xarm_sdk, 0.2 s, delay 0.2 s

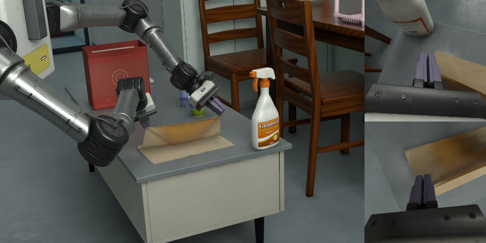R 346 191 126, 5 59 -81, 91 30 28, 2. L 587 310 120, 72 -29 -63, -64 -63 -44, 2. Base. Camera 702 -1496 714, -13 94 -33, 99 11 -7
right.set_servo_cartesian([346.1, 191.0, 125.8, 160.9, -31.3, 118.7])
right.set_gripper_position(14)
left.set_servo_cartesian([587.2, 310.2, 119.6, -144.8, -39.8, -69.7])
left.set_gripper_position(16)
base.move(0.0, 0.0, 0.0)

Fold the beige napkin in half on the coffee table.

right.set_servo_cartesian([370.2, 152.7, 70.8, 164.1, -31.3, 117.0])
right.set_gripper_position(38)
left.set_servo_cartesian([610.1, 274.6, 66.5, -150.6, -40.1, -66.0])
left.set_gripper_position(39)
base.move(-0.1, 0.1, 0.0)
